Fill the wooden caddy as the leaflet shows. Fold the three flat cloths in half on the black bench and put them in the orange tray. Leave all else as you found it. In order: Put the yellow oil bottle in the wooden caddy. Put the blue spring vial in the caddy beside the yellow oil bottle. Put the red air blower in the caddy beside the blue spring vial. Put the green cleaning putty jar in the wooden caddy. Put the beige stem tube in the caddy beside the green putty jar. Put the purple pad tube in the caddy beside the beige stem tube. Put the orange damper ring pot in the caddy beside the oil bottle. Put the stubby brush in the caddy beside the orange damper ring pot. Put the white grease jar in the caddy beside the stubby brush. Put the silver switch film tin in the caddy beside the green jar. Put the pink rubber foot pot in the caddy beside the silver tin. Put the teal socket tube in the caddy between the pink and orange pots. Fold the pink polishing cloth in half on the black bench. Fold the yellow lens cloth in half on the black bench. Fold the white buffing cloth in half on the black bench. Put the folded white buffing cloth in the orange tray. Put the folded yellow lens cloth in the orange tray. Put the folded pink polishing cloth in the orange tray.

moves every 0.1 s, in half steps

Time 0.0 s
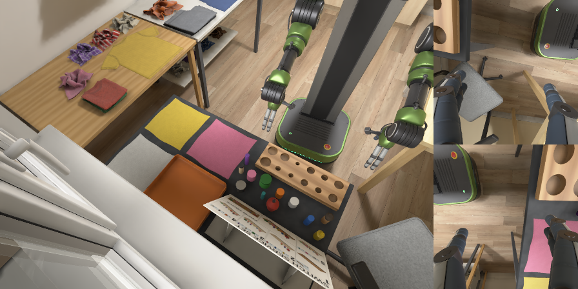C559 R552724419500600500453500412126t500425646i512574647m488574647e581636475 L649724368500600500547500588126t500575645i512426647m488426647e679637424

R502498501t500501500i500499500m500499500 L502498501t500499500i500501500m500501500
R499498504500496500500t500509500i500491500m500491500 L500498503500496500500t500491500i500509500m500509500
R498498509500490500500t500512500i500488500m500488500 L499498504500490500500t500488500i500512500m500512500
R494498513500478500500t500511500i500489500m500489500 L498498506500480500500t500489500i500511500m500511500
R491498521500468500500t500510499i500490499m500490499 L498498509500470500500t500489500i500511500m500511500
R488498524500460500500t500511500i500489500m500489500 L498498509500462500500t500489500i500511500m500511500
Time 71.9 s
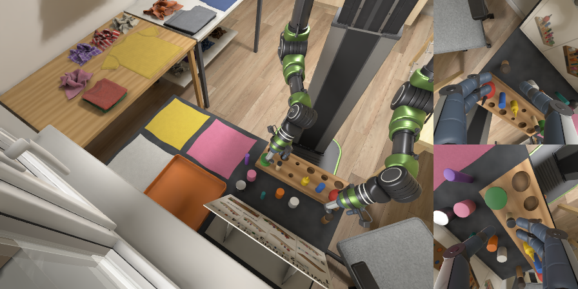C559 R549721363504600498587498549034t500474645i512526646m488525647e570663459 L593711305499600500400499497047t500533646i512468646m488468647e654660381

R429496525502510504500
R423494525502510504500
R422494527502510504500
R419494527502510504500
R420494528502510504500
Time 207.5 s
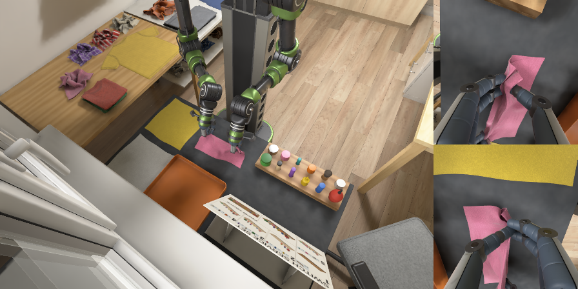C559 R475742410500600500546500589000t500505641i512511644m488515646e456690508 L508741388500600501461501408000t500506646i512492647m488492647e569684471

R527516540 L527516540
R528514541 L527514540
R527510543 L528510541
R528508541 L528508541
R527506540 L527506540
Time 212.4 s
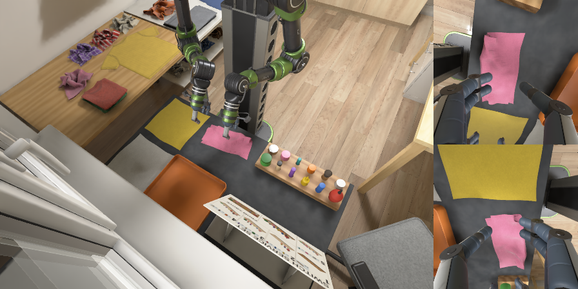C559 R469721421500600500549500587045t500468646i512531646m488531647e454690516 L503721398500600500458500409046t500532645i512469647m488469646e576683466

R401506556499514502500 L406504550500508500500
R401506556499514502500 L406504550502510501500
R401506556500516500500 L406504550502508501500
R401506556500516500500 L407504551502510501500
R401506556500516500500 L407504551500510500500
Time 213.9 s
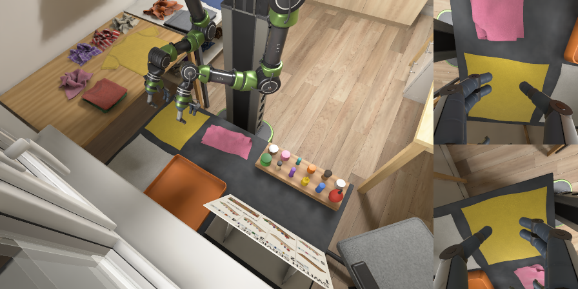C559 R415724450501600500571500570045t500468646i512531646m488531647e474684534 L452724424501600500444500417046t500532645i512469647m488469646e545690444

R484500510
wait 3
L502500501
hold
hold
R503500500 L503500500
hold
L503500500
hold
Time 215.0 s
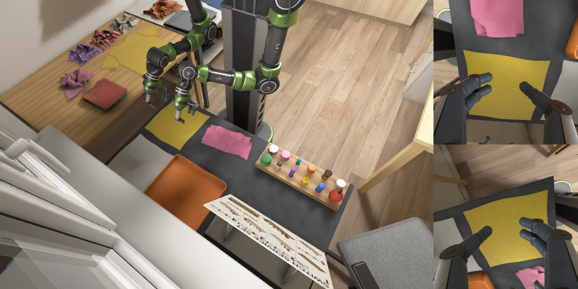C559 R414724451500600500572500570045t500468646i512531646m488531647e475684533 L451724425500600500443500418046t500532645i512469647m488469646e544690444

L502500501
hold
R502498501
R502502501 L502504501
R502512501 L502512501
R500526503 L502528501
R500542503 L502542501
R499552504 L502554501
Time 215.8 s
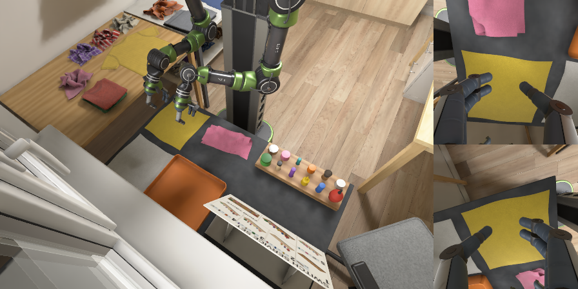C559 R414727451500600500572500570045t500468646i512531646m488531647e475684533 L451727425500600500443500418046t500532645i512469647m488469646e545690444

R499560504 L500560500499500502500
R497562503499500502500 L500562500
R497562503 L502562501
R497560503 L502560501
R499556504 L502556501
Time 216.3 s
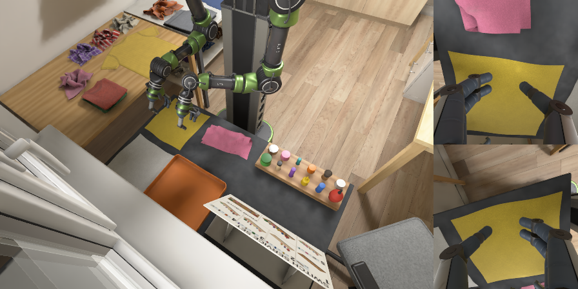C559 R413739451500600500572500570045t500468646i512531646m488531647e476684534 L451739425500600500443500418046t500532645i512469647m488469646e547690444

R499548504 L502548501
R500536503 L502538501
R500524503 L502526501
hold
hold
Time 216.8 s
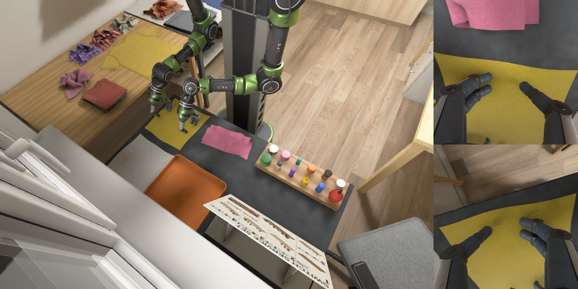C559 R413746452500600500572500570045t500468646i512531646m488531647e476684534 L451746425500600500443500418046t500532645i512469647m488469646e547690444

R502502501 L500502500
hold
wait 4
R500502500 L502500501
R500504500 L502502501
R500506500
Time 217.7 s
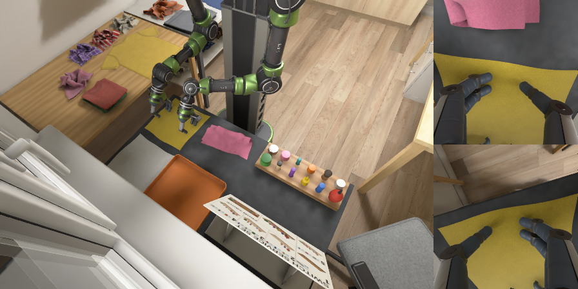C559 R413747452500600500572500570045t500468646i512531646m488531647e476684534 L450747425500600500443500418046t500532645i512469647m488469646e547690444

R502506501 L502502501
R502506501 L502502501
R502506501 L502502501
R502506501 L502502501
R502506501 L502502501
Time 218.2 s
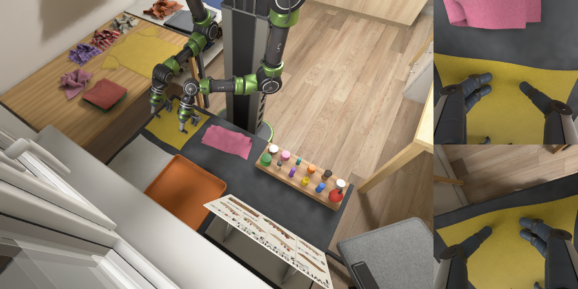C559 R413748452500600500572500570045t500468646i512531646m488531646e476684534 L451747425500600500443500418046t500532645i512469647m488469646e547690444

hold
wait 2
Rt500505500i500496501m500496501 Lt500495500i500505500m500505500
hold
R502504501t500505500m500495500 Lt500495500i500505500
R500504500t500505500i500495500m500495500 Lt500495500i500505500m500505500
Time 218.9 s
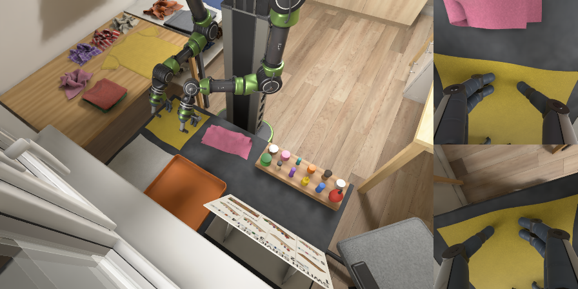C559 R413748452500600500572500570040t500472646i512529647m488529647e476684534 L451747425500600500443500418036t500527645i512474647m488473646e547690444

Rt500505500i500494500m500494500 Lt500495500i500505500m500505500
Rt500506500 Lt500495500i500505500
R498502499t500506500i500498500 Lt500495500i500505500m500505500
Rt500506499m500499499 Lt500495500i500505500m500504500
Rt500506499i500499499 Lt500495500i500505500m500504500
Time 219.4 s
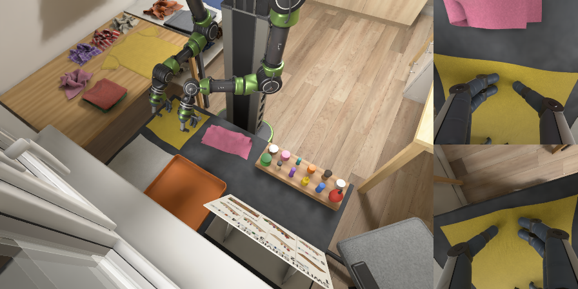C559 R413748452500600500572500570032t500480645i512529647m488528647e476684534 L451747425500600500443500418022t500519645i512481647m488480646e547690444

Rt500506500 Lt500495500i500505500m500504500
Lt500495500i500505500m500504500
R500502500t500504500i500499500 Lt500495500i500505500m500504500
R502504501t500506500 Lt500495500i500505500m500504500
Lt500495500i500505500m500504500
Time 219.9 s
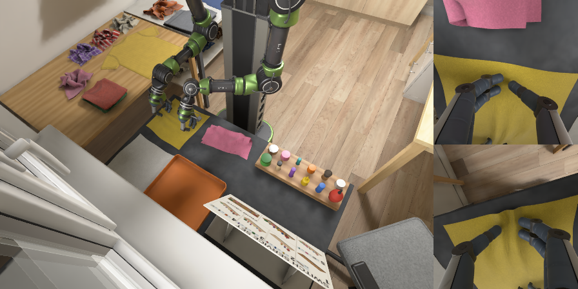C559 R413748452500600499572501570027t500485646i512529647m488528646e476684534 L451747425500600500443500418008t500512645i512488647m488486646e547690444

Rt500503500 Lt500495500i500505500m500504500
Rt500505498i500496500m500496500 Lt500495500i500505500m500505500
Rt500509496i500492499m500493499 Lt500495500i500505500m500505500
Rt500512495i500490498m500491498 L500502500t500496500i500505500m500505500
Ri500491498m500492498 Lt500495500i500505500m500505500
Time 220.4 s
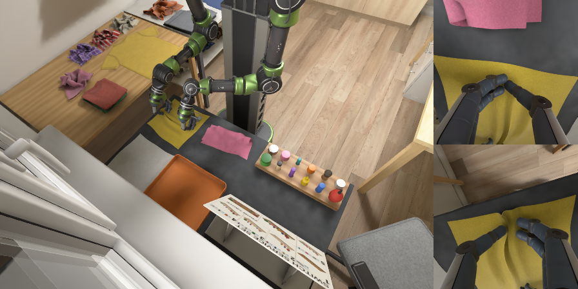C559 R413748452500600500572500570012t500494642i512525646m488523645e476684534 L451748425500600500443500418000t500505646i512495647m488492647e547690444

Rt500506498i500492498m500493499 L500504500t500495500i500506500m500505500
Ri500494499 Lt500496500m500505500
R500502497t500503499i500495499m500495499 Li500503499m500506500
Lt500496498i500505498m500502499
R500504497t500502500i500497500 L501504498t500492497i500508497m500505498
Rt500502500m500496500 Lt500489495i500511496m500508496
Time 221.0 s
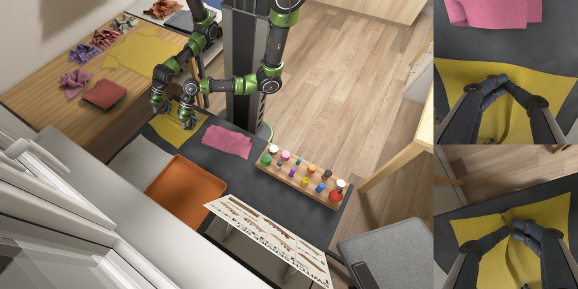C559 R413748452500600500572500570002t500499641i512518645m488519645e476684534 L451747425500600500443500418000t500503646i512495648m488495647e547690444

Lt500487493i500513494m500510495
R500504500t500502500i500497500m500495500
Rt500503499i500496499m500495499
R500504500 Li500512495
Rt500503499m500494499
Ri500496499
hold
Rt500503499
hold
Ri500495499
hold
hold
Rt500504499
hold
Rm500494499
hold
Rt500504498m500493498
Ri500494498
hold
Ri500494499
hold
hold
Rm500494499
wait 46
L500496500m500508496
L498492499t500498497i500504497m500501498
